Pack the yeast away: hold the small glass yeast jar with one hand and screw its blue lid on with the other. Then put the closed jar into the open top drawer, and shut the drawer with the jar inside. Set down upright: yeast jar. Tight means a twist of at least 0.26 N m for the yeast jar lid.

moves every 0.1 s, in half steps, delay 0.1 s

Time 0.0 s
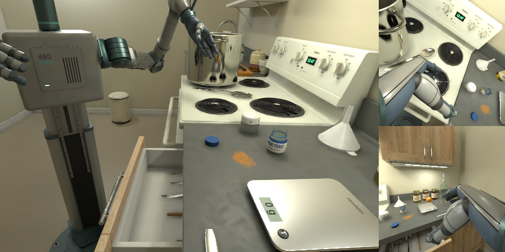C526 R425521344575560529562455436093t515490622i521603619m504605623r487605619l472601598e291521363 L517520475522558421434449444093t515510622i521397619m504395623r487394619l472398598e454548538

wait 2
Li501500500r500508502l500502501
Li502500500m501500500r500536501l501519507
Li502500500m502500500r501558485l504543503
Lr503559464l508559481
Lr504536463l509547467
Lr503514474
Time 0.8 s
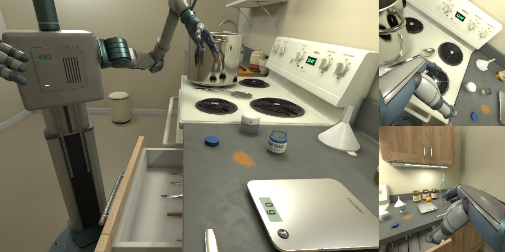C526 R425521344575560529562455436093t515490622i521603619m504605623r487605619l472601598e291521363 L517520475522558421434449444093t515510622i523397619m506395623r489454606l476443601e454548538

Ll502506489
Lr500501495l501501498
Ll501501498
Ri501500500r500493502l500498501 Lr500501498
Ri502500500m501500500r500464501l501481507
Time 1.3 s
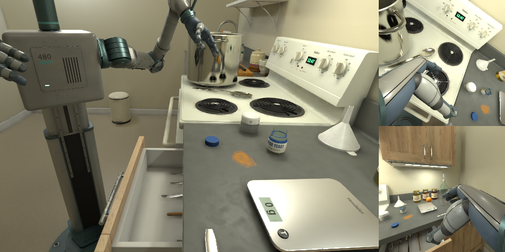C526 R425521344575560529562455436093t515490622i521603619m504605623r487605619l472601598e291521363 L517520475522558421434449444093t515510622i523397619m506395623r491468580l481467574e454548538

Rm502500500r501442485l504457503 Ll501500499
Rm502500500r503441464l509441481 Lr500500499
Ri501500500r504464462l509453467 Ll501499499
Rr503486473
Rr501498490l503494489
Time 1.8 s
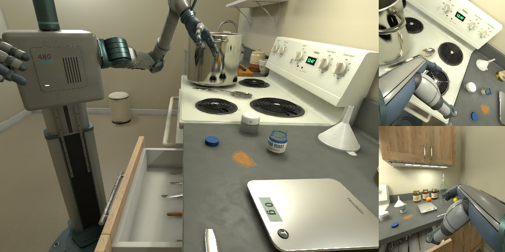C526 R425521344575560529562455436093t515490622i523603619m506605623r490535591l479539586e291521363 L517520475522558421434449444093t515510622i523397619m506395623r491469578l481468571e454548538

Rt500501500i500499500m500499500r500499495l502499494
R514506511496498502500t500508502i500497501m500496501r500499497
R536514529490496508500t501530502i499487503m500485501r500498496l501499496
R561524550484494514500t500511502i500496502m500495501r500499498l501500499
R583532568478490517500t501529497i499485503m500483499r500499496l501499497
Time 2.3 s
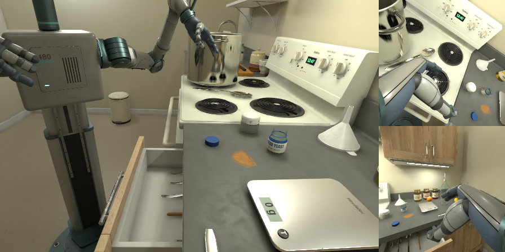C526 R429522347573563528564454438082t515501624i524598621m506599624r491532578l482532570e293517361 L517519475522558421434450444093t515510622i523397619m506395623r491469578l482467571e454548538

R594538577475488517500t500484498i500506499m500506499r500500501l500500501
R597540579474488519500t500482498r500500501e613432462
R595538578475490517500i501509498
R594536580475490517500
R594536580475490517500
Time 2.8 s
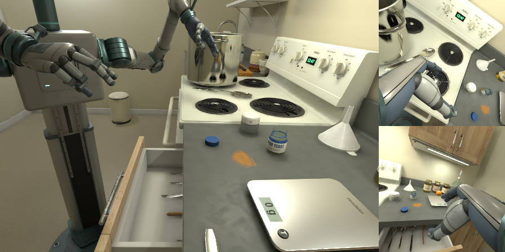C526 R452533367558579520577455456088t515497623i523599620m506600623r491531578l481532570e320497352 L517520475522558422434450444093t515510622i523397619m506395623r491469578l482467571e454548538

R596538581474488519500e645450517
R598538582474488519500e646456534
R594538580474490519500e642462552
R596542573477490519500
R600548559480492521500
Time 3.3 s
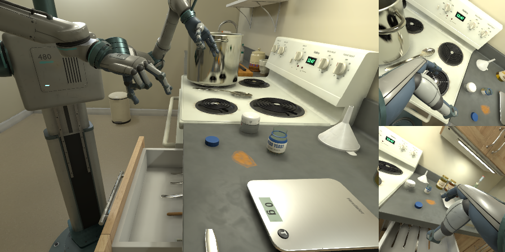C526 R477544388541591505589461475091t515494622i524600620m506601623r491531578l481532570e359484359 L517520475522558422434450444093t515510622i523397619m506395623r491469578l482467571e454548538

R604558534487494520500
R606564507495498520500e612550548
R598564490499500521500
R585558484503500518500
R568544485502500513500
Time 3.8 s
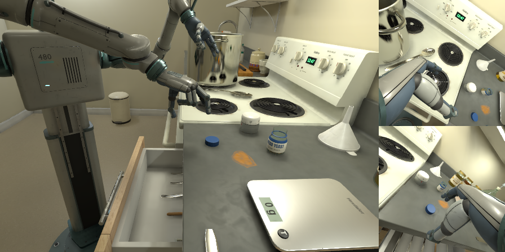C526 R503561396522598497596478483091t515494622i524600620m506601623r491531578l481532570e390491374 L517520475522558422434450444093t515510622i523397619m506395623r491469578l482467571e454548538

R551532489501502510500
R530518490
R511508493
R500500496500500500500
hold
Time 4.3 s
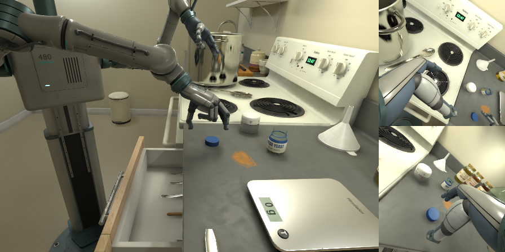C526 R515568395514599498598486483091t515494622i524600620m506601623r491531578l481532570e401504379 L517520475522558421434449444093t515510622i523397619m506395623r491469578l482467571e454548538

hold
hold
R501500498e500506496
Re500520486
Re499530478
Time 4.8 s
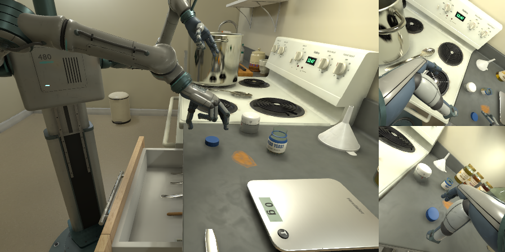C526 R515568394514599498598486483091t515494622i524600620m506601623r491531578l481532570e401504379 L517520475522558421434449444093t515510622i523397619m506395623r491469578l482467571e454548538

Re499532478
R504508498501500503500t500510500i500496502m500490500
R507520497502500508500e513530506
R511534497502500513500t500503499i500495501m500496499
R512542496502500513500t500502499i500495501m500498499
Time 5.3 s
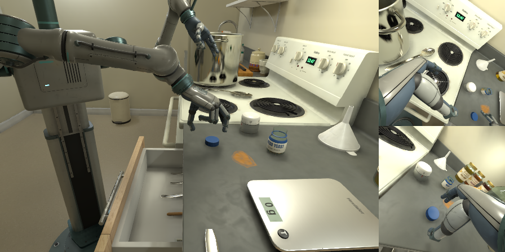C526 R515570394511599498598489483078t515502623i524597621m506593623r491531578l481532570e402512376 L517520475522558421434449444093t515510622i523397619m506395623r491469578l482467571e454548538

R510542495502500513500i500497501m500499500
R507534497501500510500t500501500i500496501
R503524499501500506500t500508500i500492501m500494500r500500498l501500499e510526511
R502520501501500503500t500502501i500496501m500498500r500500499l501501500e505528503
R501512498501500503500t500515500i499492501m500492500r500499497l501500498e502524501
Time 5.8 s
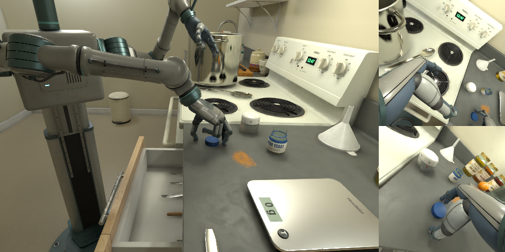C526 R517579393501600500599499483070t516505622i524589623m506590623r491531578l482532570e407521381 L517520475522558421434449444093t515510622i523397619m506395623r491469578l482467571e454548538

R501512498t499501500i500502500m500501500r500500501l500500501
Rt499500500r500500501
R503512499t499498500
Rm500503501
R501508498t499504500i500498500m500495500
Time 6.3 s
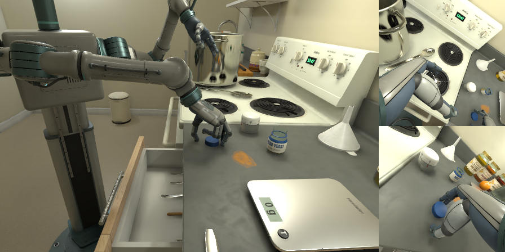C526 R517580393500600500599500483065t516507622i524588623m506587622r491531578l481532570e407523382 L517519475522558421434449444093t515510622i523397619m506395623r491469578l482467571e454548538

R501502498
R503498499i500496500m500495500
Rt500504500i500496500m500495500
Ri500496500m500495500
Rt500503500i500496500m500495500
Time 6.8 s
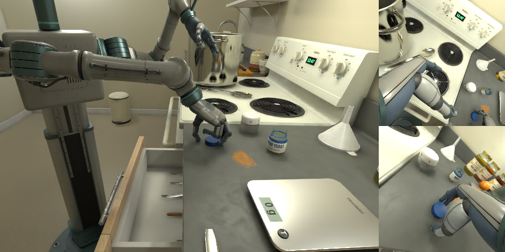C526 R517579393500600500599500483057t515511622i524584623m506582623r491531578l481532570e407523382 L517520475522558421434449444093t515510622i523397619m506395623r491469578l482467571e454548538

Rt500503500i500496500m500496500
R500500500t500503500i500496500m500496500
Rt500503500i500496500m500496500
Rt500503500i500496500m500496500
Rt500503500i500495500m500496500
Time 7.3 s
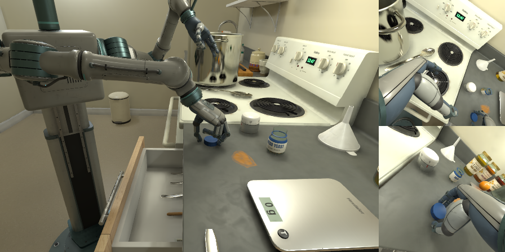C526 R517579393500600500599500483046t515515622i524578623m506574623r491531578l481532570e407523382 L517520475522558421434449444093t515510622i523397619m506395623r491469578l482467571e454548538

Rt500503500i500494500m500496500
Rt500503500i500494500m500496500
Rt500504500i500494500m500496500
Rt499500500i500499500m500496500
Rt500509498i499495499m500497499r500500499l501500500
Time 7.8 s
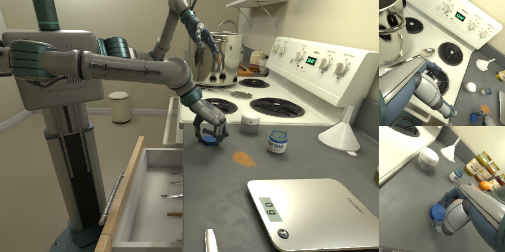C526 R517579393500600500599500483037t515518622i524571623m506569623r491531578l481532570e407523382 L517520475522558421434449444093t515510622i523397619m506395623r491469578l482467571e454548538

Rt502521495i499489498m500493497r500499496l501500497
Rt503531490i498484496m500487495l502499496
Rt503531490i498484496m499487495r500499496
Rt503531490i498482496m499485495r500499496l502500496
Rr500499496l502500496
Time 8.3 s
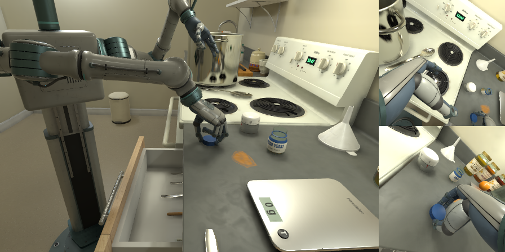C526 R517579393500600500599500483033t515520621i524570623m506568622r492530575l483531567e407523382 L517520475522558421434449444093t515510622i523397619m506395623r491469578l482467571e454548538

R498492499499500497500r500499496l501500496 Lt500492500i500507502m500508500
R494468499499502494500m500486494r500499496l501499496 Lt500490502i500504502m500505501r500500499l501500499
R483442494497504489500 Lt500499500i500499500m500501500l501500500
R463422484498506485500t504531489r500499496l500500497 Lt500498500i500506502m500504500
R441416470497510482500 L500502493501498498500t500499499i500503501m500503499
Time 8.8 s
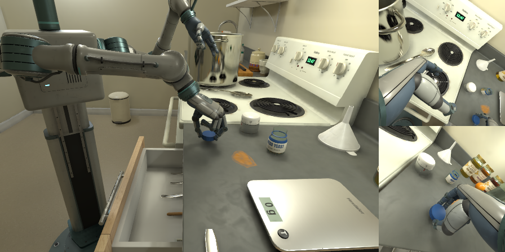C526 R516573393504600499598496482033t515520622i524569623m506567623r492529570l484530560e405518377 L517520475522558421434449444088t515503623i523400620m506400623r492469578l482468570e454548538

R421430456497512482500r500500496 L504510467503492495500i500504501m500504499
R409444446497514482500l500501498 L508522437508484491500t500497500i500503501m500504500
R406452442498516485500e400462433 L514532405511476486500t500496500i500501500m500502500
R405456441500516486500r500500497e398470444 L518540387513470482500t501470499i499514502m500516500r500501497l501500498
R406462439499514490500e396476455 L518544380514470481500t500498500i500501500m500502500r499500500l500500501
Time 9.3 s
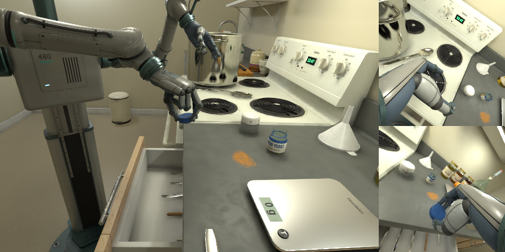C526 R496555381521598494593478471033t515520622i524569623m506567623r492528566l483531557e381503358 L520524463534560427438457435079t515500622i523406622m506406623r492469578l482468570e460545536

R406468435499514494500 L517544381514470481500r500500501l500500501
R408478432499516497500 L519542382514470481500m501493500
R416486434499514502500 L518540391512472484500
R440494453499510502500 L512530420507480488500m500499500
R463496472499506502500 L508516453504488490500
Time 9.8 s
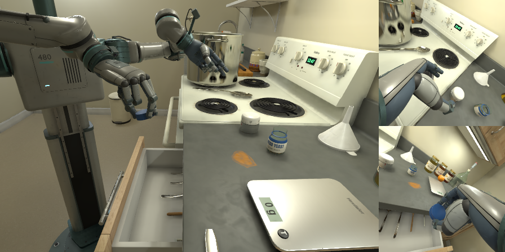C526 R472547364527596490587472459033t515520622i524569623m506567623r492528564l483531556e355498349 L526535433562560449453476415075t515497622i523407622m507407623r492469578l481468571e487527515

R476496483499504502500 L506510471503492495500
R477494484499504502500e487502499 L505510473503492495500e522488457
R477496481501504503500e475506494 L505510465503492495500e517472457
R475498480501504503500 L505508465504492493500e513460461
R473498479500504500500 L506510468506492494500e511460460
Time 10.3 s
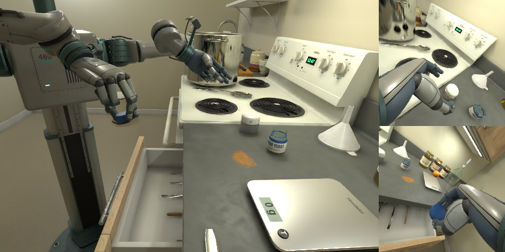C526 R464546358525596488585472456033t515520622i524569623m506567623r492528564l483531556e346498348 L528539422570558457460481410076t515498622i523407622m506407623r492469578l482468571e494524501

R454492467498506499500 L510522445508486491500e516444418
R428488446499510502500t505531489i497482495l501500501 L516536409511476486500e515428361
R418488435499512502500 L519542382513470482500e501434320
R426492438499512502500 L520546376514470481500e481460310
R445492456499510502500 L532560402511478486500e475502346
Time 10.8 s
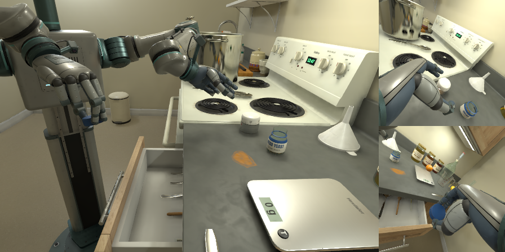C526 R449543347524596486582472449033t516520622i524569623m506567622r492528564l483531556e331500348 L533545404582552476476493403076t515498622i523407622m506407623r492469578l482468571e497508471

R460492473499508502500 L550580434505486491500e482538392
R478494486 L560588467502494497500e495558440
L559580485
L546566493
Rt502531490 L533548497
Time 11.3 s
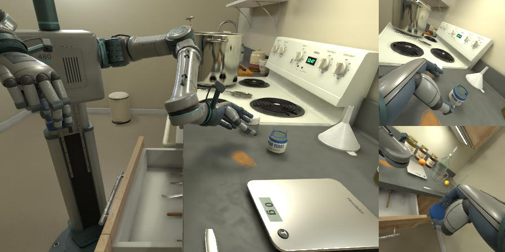C526 R439542339522596484579473445033t517520622i523569623m506567622r492528564l483531556e321502349 L546563388588546491489501401076t515498622i523407622m506407623r492469578l482468571e493517445

L519528500
L506512501
hold
hold
Rt501531489i498482496 L513502501499500502500
